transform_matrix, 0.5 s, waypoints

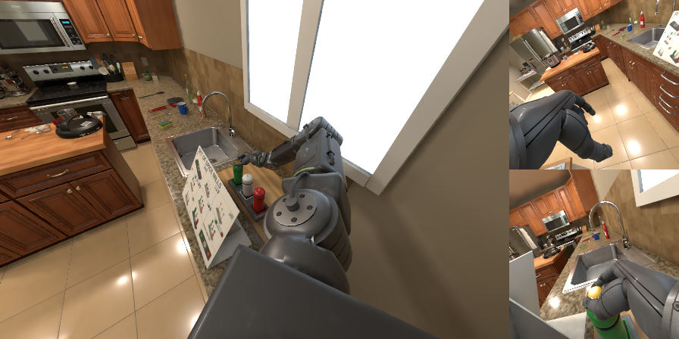R 446 -621 1085, 72 51 -47, 58 -81 1, 0, tips 16 29 103, 15 42 102, 5 42 55, -8 33 50, -18 34 45. L 426 345 1253, -9 -24 -97, -94 34 0, 37, tips 12 -5 104, 13 -73 106, 5 -37 62, -9 -34 55, -18 -33 50. Base. Head -65 42. Camera 88 -77 1619, 31 -68 -67, -91 -42 0
right matrix: 0.377 0.584 0.719 0.446 0.283 -0.812 0.511 -0.621 0.882 0.011 -0.471 1.085; gripper: 0.000; thumb: 0.016 0.029 0.103; index: 0.015 0.042 0.102; middle: 0.005 0.042 0.055; ring: -0.008 0.033 0.050; little: -0.018 0.034 0.045
left matrix: -0.328 -0.940 -0.090 0.426 -0.909 0.340 -0.239 0.345 0.256 0.004 -0.967 1.253; gripper: 0.037; thumb: 0.012 -0.005 0.104; index: 0.013 -0.073 0.106; middle: 0.005 -0.037 0.062; ring: -0.009 -0.034 0.055; little: -0.018 -0.033 0.050
base: 0.000 0.000 0.000
head: -1.134 0.727

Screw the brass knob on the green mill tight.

right matrix: 0.471 0.199 0.860 0.445 0.093 -0.980 0.176 -0.623 0.877 -0.003 -0.480 1.085; thumb: 0.020 0.069 0.076; index: 0.022 0.011 0.077; middle: 0.005 0.039 0.056; ring: -0.008 0.035 0.048; little: -0.018 0.035 0.044
left matrix: -0.328 -0.940 -0.090 0.426 -0.909 0.340 -0.241 0.346 0.257 0.003 -0.966 1.253; middle: 0.005 -0.036 0.062; ring: -0.009 -0.034 0.056
base: 0.000 0.000 0.001
